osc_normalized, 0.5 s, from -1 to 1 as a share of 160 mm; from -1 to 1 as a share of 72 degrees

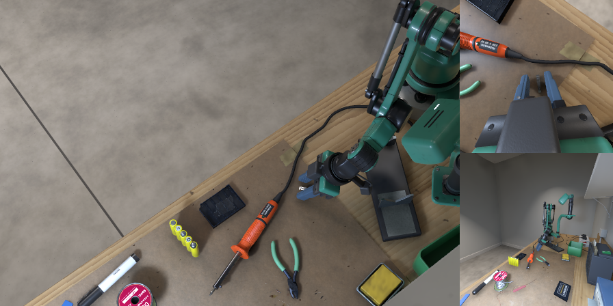R 214 246 15, 50 0 -86, 0 -100 0, 25. Camera 220 814 1341, 10 -42 -90, -99 -14 -4

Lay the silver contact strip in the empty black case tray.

[-0.002, 0.001, 0.062, -0.006, 0.001, 0.007, 1.00]
